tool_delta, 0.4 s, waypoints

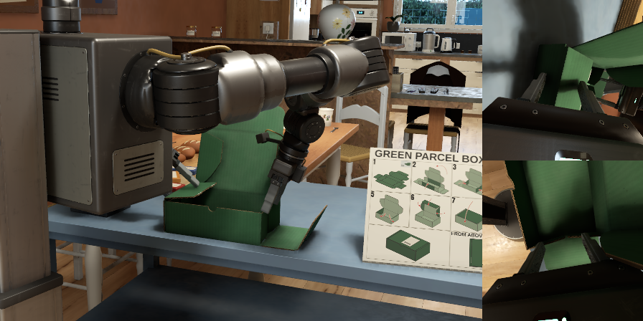R 81 430 1463, -33 94 9, 31 1 95, 72. L -133 431 1562, 72 69 9, 69 -68 -23, 62. Base. Camera 1314, 0 22 98, 100 -2 0

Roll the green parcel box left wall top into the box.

R493498514501498500501 L497500516533499513497 B500500500
